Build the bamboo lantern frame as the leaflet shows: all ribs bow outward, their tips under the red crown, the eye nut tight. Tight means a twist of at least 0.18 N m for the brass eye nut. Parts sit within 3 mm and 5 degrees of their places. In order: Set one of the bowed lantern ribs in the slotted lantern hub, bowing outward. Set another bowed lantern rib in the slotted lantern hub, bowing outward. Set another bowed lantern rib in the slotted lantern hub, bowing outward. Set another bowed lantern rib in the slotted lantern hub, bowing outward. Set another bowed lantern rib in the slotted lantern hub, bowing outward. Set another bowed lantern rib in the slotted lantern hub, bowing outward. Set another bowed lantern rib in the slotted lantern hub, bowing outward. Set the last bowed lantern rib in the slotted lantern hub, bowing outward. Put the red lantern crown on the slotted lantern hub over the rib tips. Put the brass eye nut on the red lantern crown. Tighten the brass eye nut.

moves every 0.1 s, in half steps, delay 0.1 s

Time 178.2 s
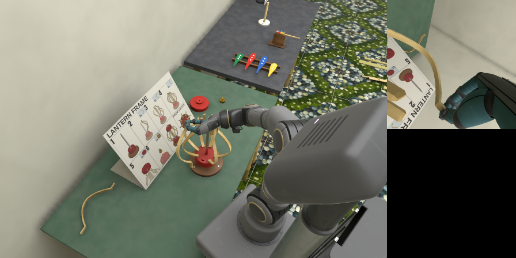C550 R501688416424528558439498421000t514534604i516545605m507544604e559625347

R564510509525470507500
R549512509523474508500
R531512506519478507500
R517512507515482506500
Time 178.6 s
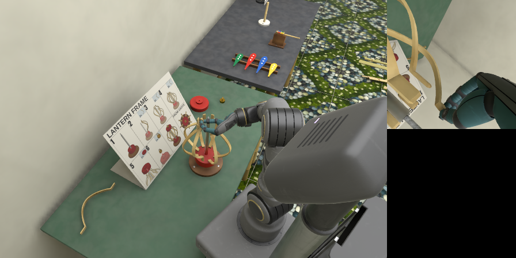C550 R512690416413516547454508412000t514534604i516545605m507544604e554627358

R507508504510488503500
hold
hold
hold
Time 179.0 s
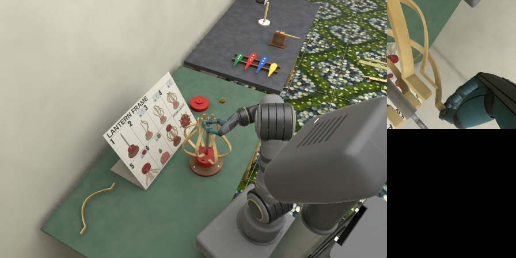C550 R513691417410512541460512409000t514534604i516545605m507544604e551629364

hold
hold
R498500501
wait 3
R496508507
R495516511
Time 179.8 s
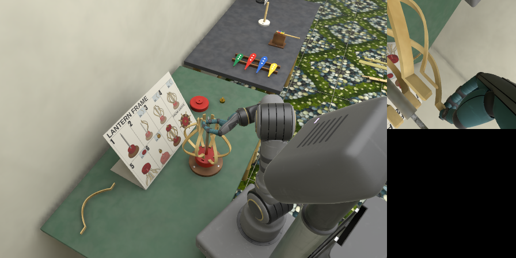C550 R513691417410512541460512409000t514534604i516545605m507544604e551629364

R495522511
R498522506
R499522502
R501520498
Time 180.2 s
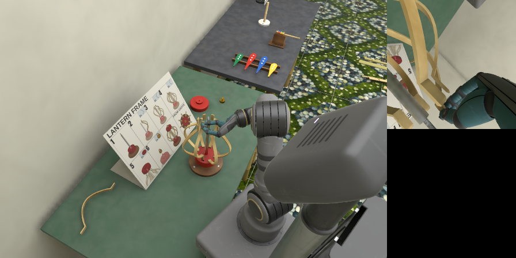C550 R512695418410512541460512409000t514534604i516545605m507544604e549630367

R501518496502500501500
R503516497
R502510499502500501500
hold
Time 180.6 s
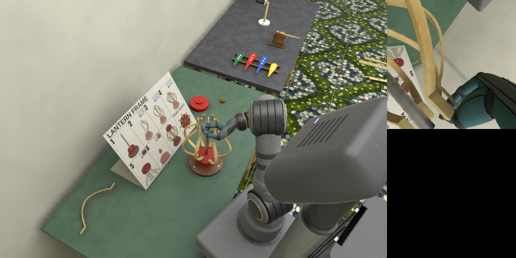C550 R513698418410511541460513409000t514534604i516545605m507544604e548631369

hold
hold
R501502498497502489500
R501504496492504477500
R501502496488504468500
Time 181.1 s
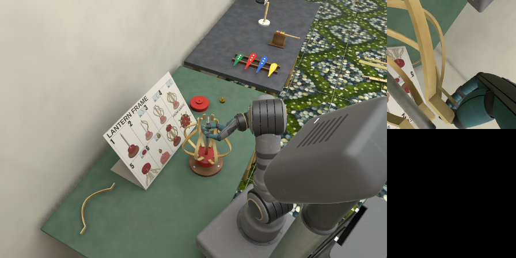C550 R513699417410513542460513409000t514534604i516545605m507544604e548631369

R499500498485506465500
R498498499483506464500
R498496501483506464500
R498496501485506465500
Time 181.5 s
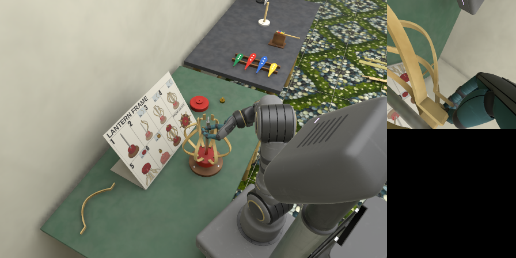C550 R513700417417535543460514410000t514534604i516545605m507544604e551628361

R498498501486504467500
R498504501490504477500
R499510502
R499512502
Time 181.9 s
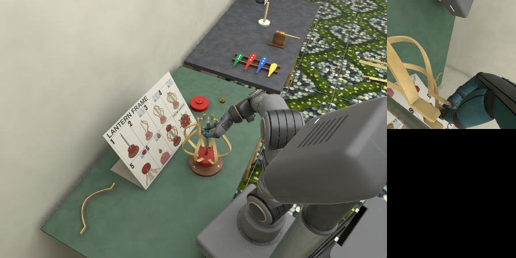C550 R513700417427555541460514409000t514534604i516545605m507544604e553626356

R499510502
R499506502
hold
hold
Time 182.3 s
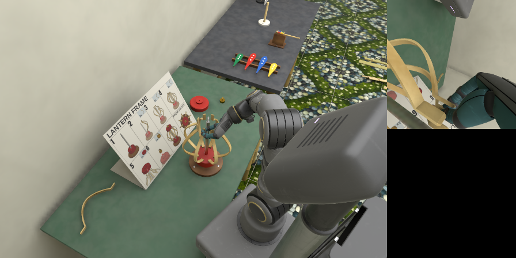C550 R513702417428556541460514410000t514534604i516545605m506544604e552627357

hold
Rt502516494i500492497m499493497
Rt500501500i500501500m500499500
Rt500499500m500501500
Rt500499500i500502500m500502500
Rt500499499i499503500m500502499
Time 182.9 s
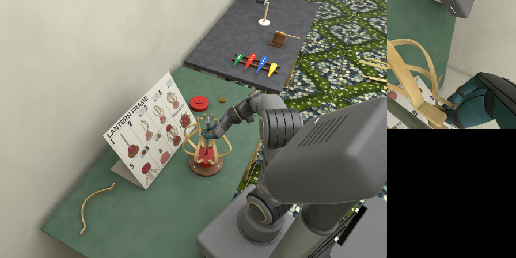C550 R513702417428556541460514410001t514532605i516545605m507545605e552627357

Rt500498499i499503500m500503499
Rt499494499i501506500m500506500
hold
Rt499496500i503505500m500504501
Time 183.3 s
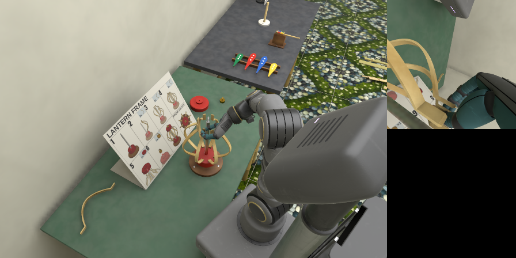C550 R513702417428556541460514410006t514529604i516548605m506549604e552627357

Ri502503501
Rm499501501
R500498500i502501501
hold
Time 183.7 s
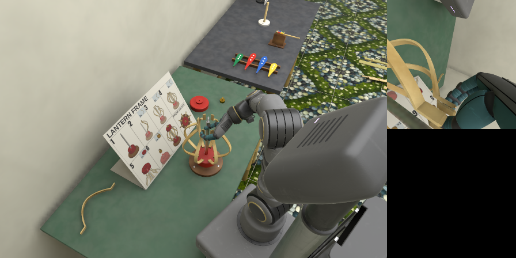C550 R513702417428556541460514410015t513525604i518553605m506553605e552627357

R499496502
R499492502
R499486502
R500478500
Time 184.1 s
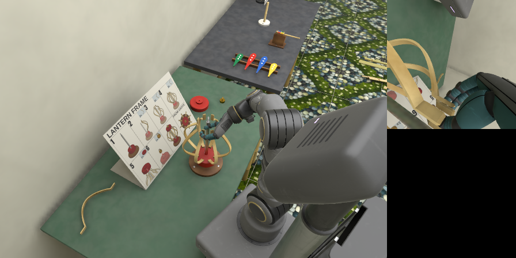C550 R513701417428556541460514410015t513525604i520554606m505553605e553627357

R500470500
R494468498498502501500
R484468498492506500500
R465476491485510500500
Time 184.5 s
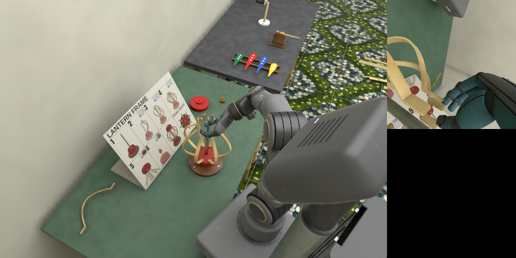C550 R513697417428556541459514410015t513525604i520554606m505553605e555626354

R443486482482514499500
R420502472477516500500
R404514466477518500500
R396526462475520501500
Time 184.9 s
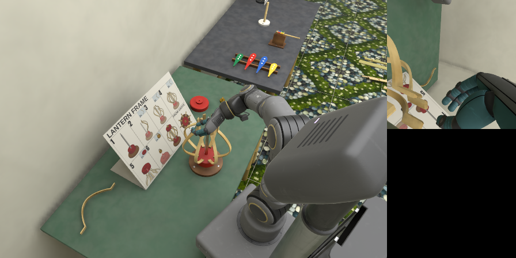C550 R504694414431561540452504412015t513525604i520554606m505553605e556625350

R394534457475522501500
R394540455473524501500
R397544451471526498500
R400546448471528498500
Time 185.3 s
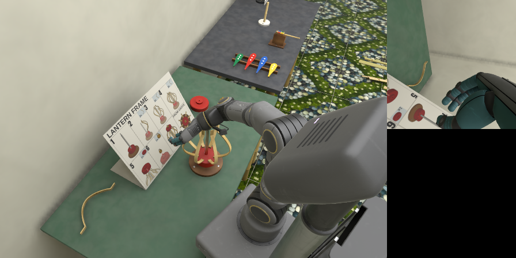C550 R484700406437567539441490420015t513525604i520554606m505553605e554625351

R403548447471530498500
R404550443471530498500
R406550441470530496500
R409550440470530496500
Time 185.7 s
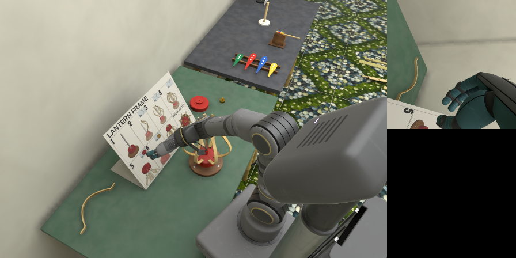C550 R466709396445575536427477436015t513525604i520554606m505553605e547626352

R409550438472530495500
R410552436474532495500
R412552437475532493500
R412552437475530491500
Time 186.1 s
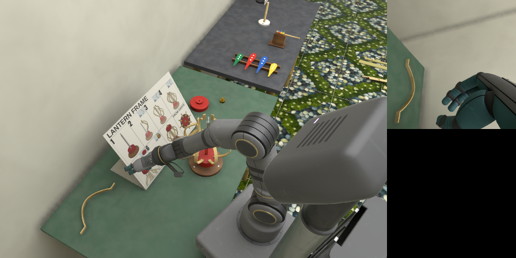C550 R451717386453582532417470453015t513525604i520554606m505553605e536629353

R412552437477530492500e423534479
R412554437478530490500e420540468
R411556439480530490500
R411556439480530488500
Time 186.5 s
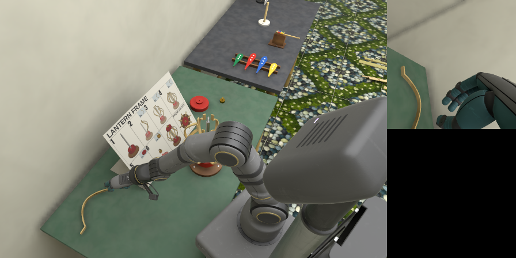C550 R433728372465590526407470478015t513525604i520554606m505553605e523635350

R410556440481532487500
R412556443481532487500
R413558445483534485500
R420556451483534485500
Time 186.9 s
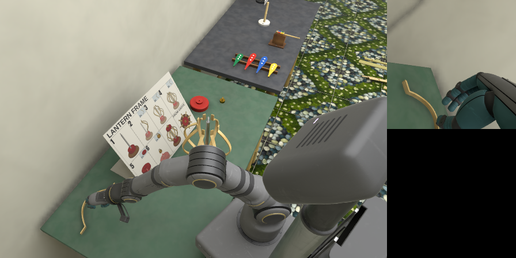C550 R416739361478596520403477501015t513525604i520554606m505553605e508646341

R429552456486532484500
R443548466488530484500
R457542474490530485500
R471536484492526485500
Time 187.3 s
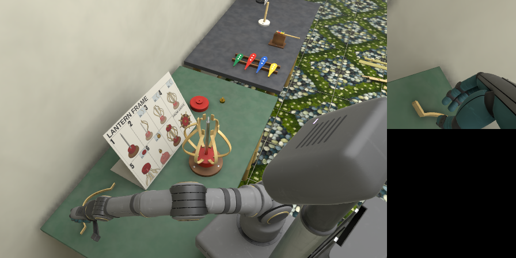C550 R403749352492599513403489523015t513525604i520554606m505553605e498664328

R482526491493522488500
R491518495496516491500
R498508499
hold
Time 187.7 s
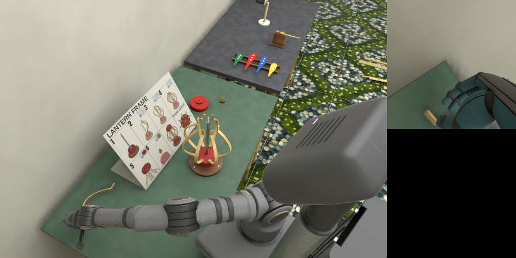C550 R399755349503600508408499538015t513525604i520554606m505553605e495677326

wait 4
R501498502
hold
R501498502498500499500
hold
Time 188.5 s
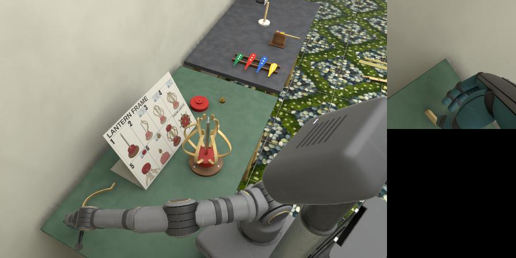C550 R399755349503600508408500539015t513525604i520554606m505553605e495678326

hold
hold
R501512502
R503526503
R503536503
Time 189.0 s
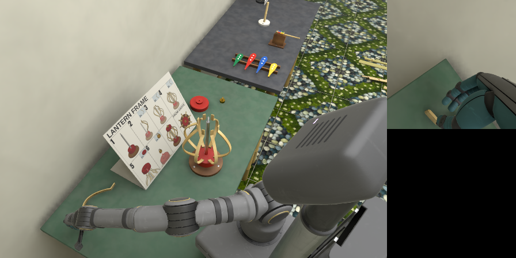C550 R399756349503600508408500539015t513525604i520554606m505553605e494678326

R502534501
R502528501
R501520502
R501510502
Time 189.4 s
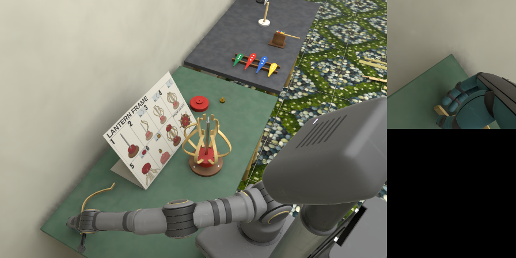C550 R400762349504600508408500539015t513525604i520554606m505553605e494682326

hold
hold
Rt500504501i500494500m500495500
hold
R502502501t500504500i500493499m500495500
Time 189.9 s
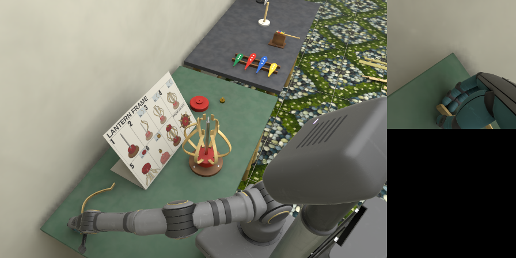C550 R400763349503600508408500539014t513526604i520553606m505552605e494683327

Rt500506500i500492499m500495500
Rt500506500i500493500m500495500
Rt500505500m500495500
Rt500506497i499497498m500497498
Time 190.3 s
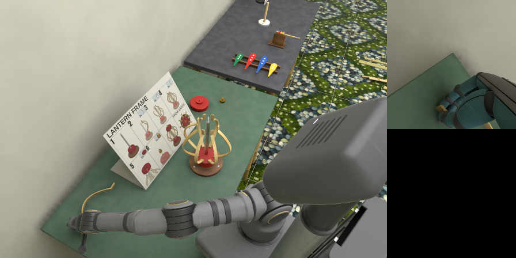C550 R400763349503600508408500539002t513531605i521545606m505546606e494683327

Rt502518492i497491496m499493495
Rt504528485i496486493m499488492
Rt504530484i496485493m499487492
Ri497484492
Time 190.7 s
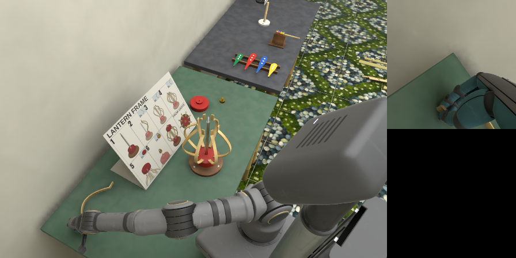C550 R400764349503600508408500539000t512533604i519544605m504545605e494683327

Ri500483491
Rt506528485
hold
Rt506528484
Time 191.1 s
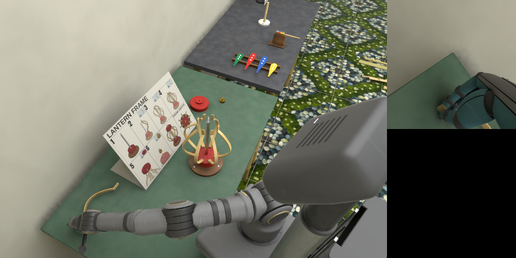C550 R400764349503600508408500539000t512534604i518544605m503544604e494683327

hold
hold
Ri497482491
hold
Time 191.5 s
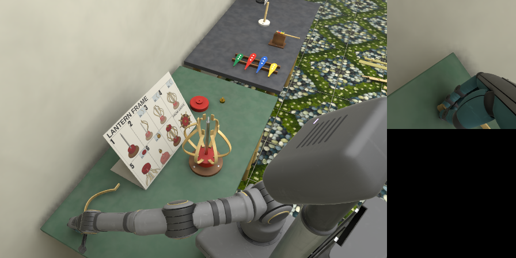C550 R400764349503600508408500539000t513534604i518545605m503544604e494683327

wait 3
R502492501
R502484501
R500470500
R502462501502500501500
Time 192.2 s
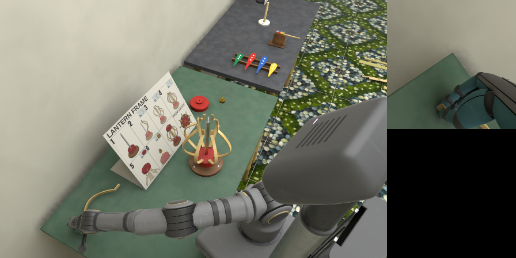C550 R400762349503600508408500539000t514534604i519545605m503544604e494682327

R501454502
R501454502
R499468502
R500484500
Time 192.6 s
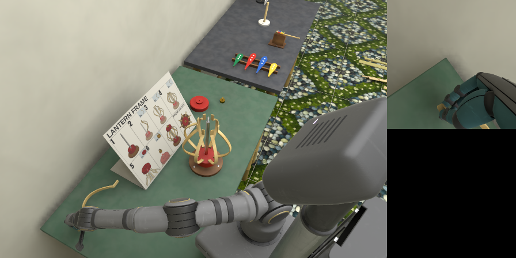C550 R400755349503600509408499539000t514534604i519545605m503544604e495677326

hold
hold
hold
R504478501499496510500
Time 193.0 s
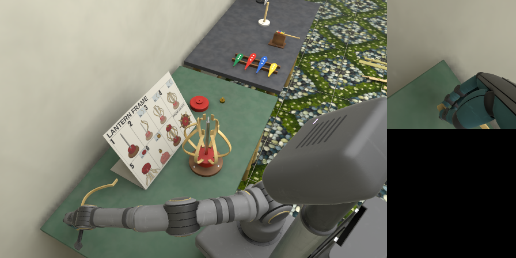C550 R400753349503600509408500539000t514534604i519545605m503544604e495676326

R504456499498492522500
R509432496497490532500
R512424495498490537500
R515416490502492540500
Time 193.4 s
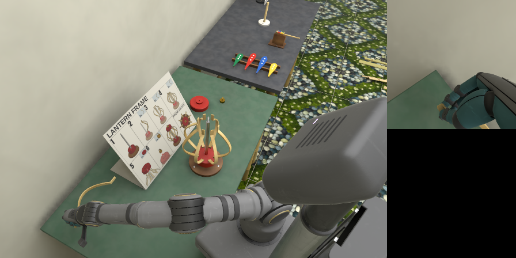C550 R400745349488599507407486535000t514534604i519545605m503544604e498667324

R520412489501492542500
R523406485503494542500
R526402486503496542500
R528398487505498541500
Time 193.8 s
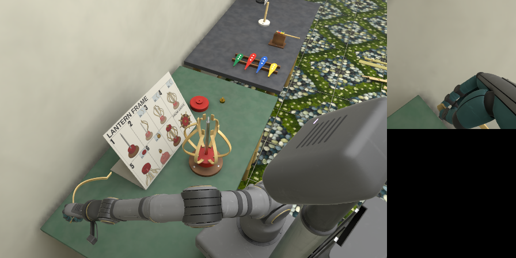C550 R403728346462592508413461530000t514534604i520545605m503544604e507653322

R534394490505502541500
R538392498508506539500
R544392506508510539500
R547394519508516538500
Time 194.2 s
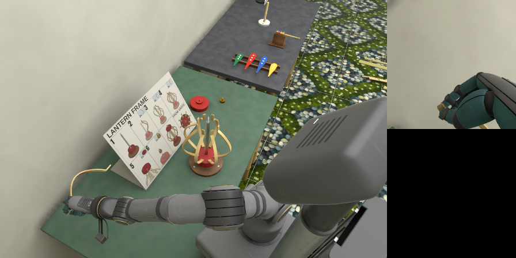C550 R408708344439579512426439529000t514534604i520545605m503543604e518644317

R552396531507518535500
R555404542508522533500
R558414553506524531500e553472504
R558428559507526529500e544478506
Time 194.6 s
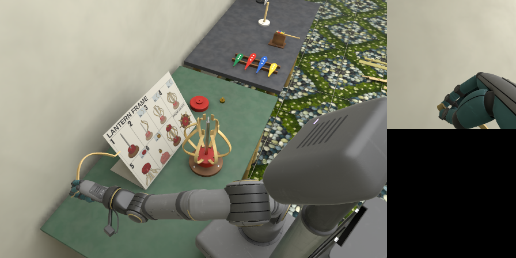C550 R418689350425563523446423533000t514534604i520545605m503543604e530637316

R557440559505526526500
R549452555504524524500
R543464549501520521500
R535474540500516516500
